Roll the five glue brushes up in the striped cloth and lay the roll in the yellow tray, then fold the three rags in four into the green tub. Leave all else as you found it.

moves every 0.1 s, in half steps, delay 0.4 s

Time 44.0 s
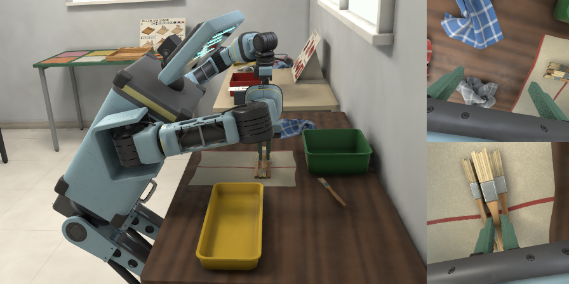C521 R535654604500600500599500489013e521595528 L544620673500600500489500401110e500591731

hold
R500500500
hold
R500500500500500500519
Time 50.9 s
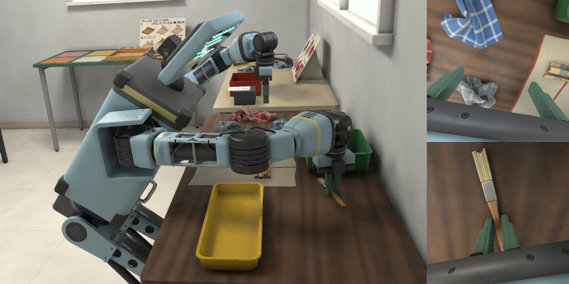C521 R580662549500600500599500515013e516606506 L544620673500600500489500401110e500591731

R461422509499504502500
R440438524500508502500e482462476
R420462537500512500500
R414480543500512500500
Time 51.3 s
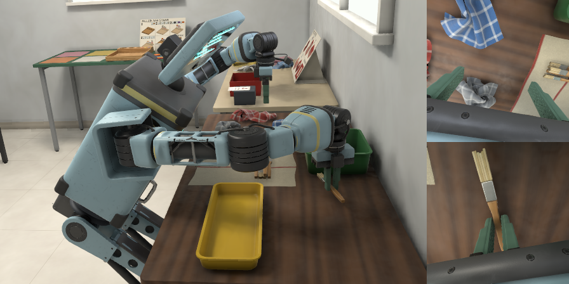C521 R578656549500600500599500514013e515604505 L544620673500600500489500401110e500591731

R410486546500510502500
R411488550500510502500e492484492 Le500502500
R414490553500510502500e497478503
R423492564500510502500
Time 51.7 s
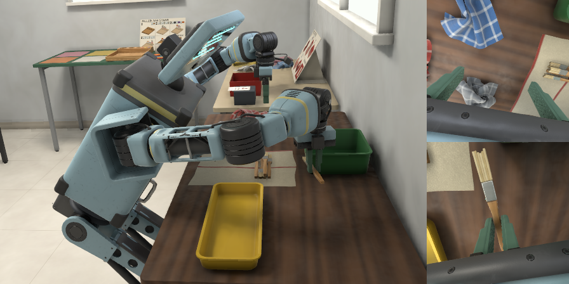C521 R564644555501600499600499507013e512596500 L544620673500600500489500401110e500591731

R434494577500510502500
R449500590500510502500
R465502595500508502500
R474504599500506502500e530492581
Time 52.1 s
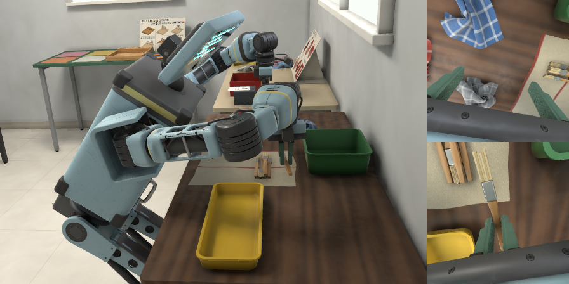C521 R546641566500600500600500499013e510593498 L544620673500600500489500401110e500591731

R478508598500506500500e524488585
R480522591500506500500
R484538578502506500500
R491550547
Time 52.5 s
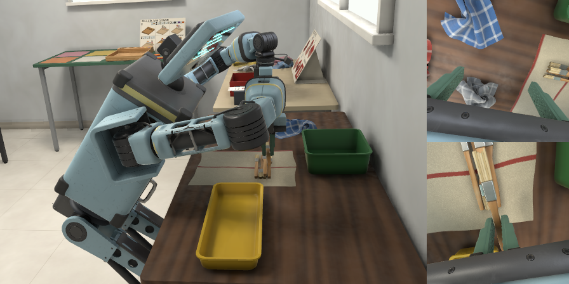C521 R535641585499600499600501493013e515591509 L544620673500600500489500401110e500591731

R497548515
R500528500
R500510498
hold
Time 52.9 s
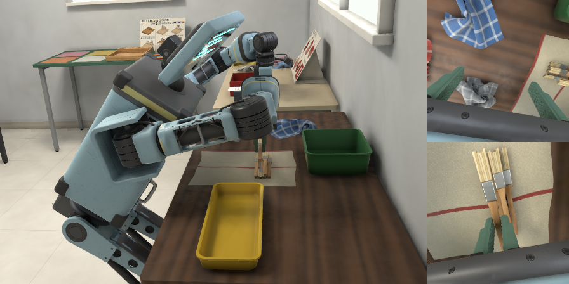C521 R531647604499600499599501488013e520591527 L544620673500600500489500401110e500591731

hold
R500508500
R500516500
R500520498
R500518498
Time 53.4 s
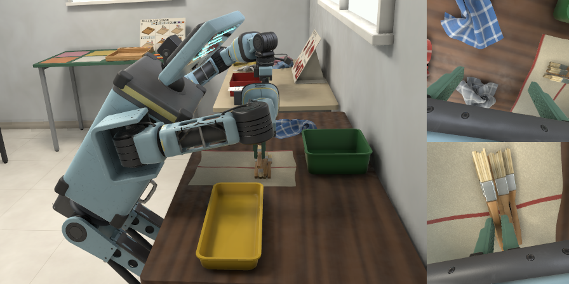C521 R531653604500600500599500488013e521595528 L544620673500600500489500401110e500591731

R500510500
hold
hold
hold
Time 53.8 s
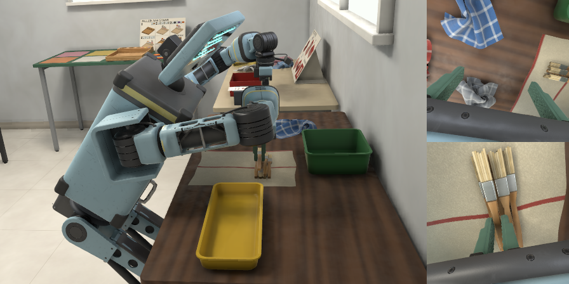C521 R531655604499600500599501488013e521596528 L544620673500600500489500401110e500591731

R500500500500500498521
hold
R500500500500500500500
hold
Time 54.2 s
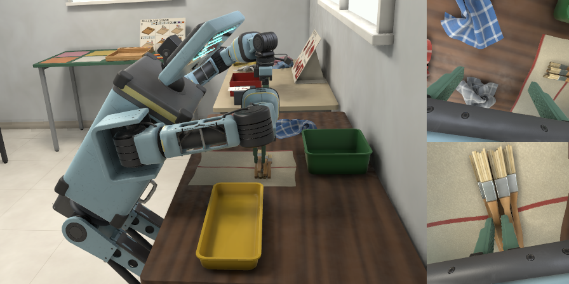C521 R531657604500600500599500488013e521597528 L544620673500600500489500401110e500591731

hold
hold
R500480500e498480499
R500458498
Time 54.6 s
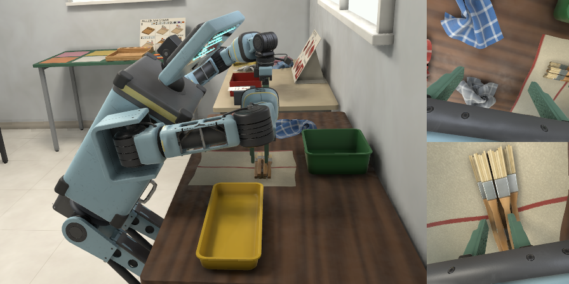C521 R531657604500600500599500488034e521597528 L544620673500600500489500401110e500591731

R502444489500506500500
R502448481500514500500
R505462478500524500500
R504480481500530500500
R505490478500534500500
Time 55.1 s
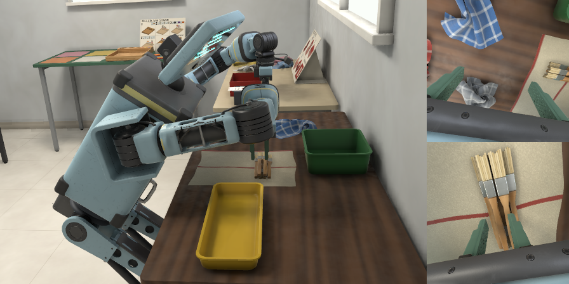C521 R531652604500600500599500488034e520594528 L544620673500600500489500401110e500591731

R507492476500536500500
R506494472500536502500e491486478
R506494472500534502500e490488476
R506494472500534500500e490490476
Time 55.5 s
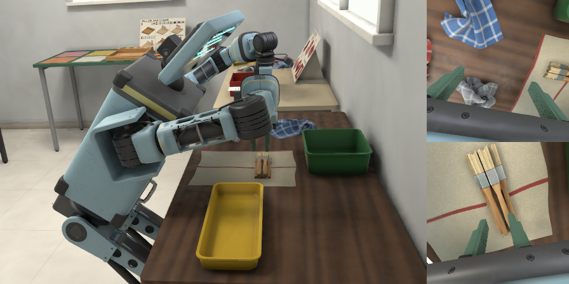C521 R532644600500600500596500472034e519589524 L544620673500600500489500401110e500591731

R506494474500534500500
R508494471500534500500
R508496471498534500500
R506496472498536500500
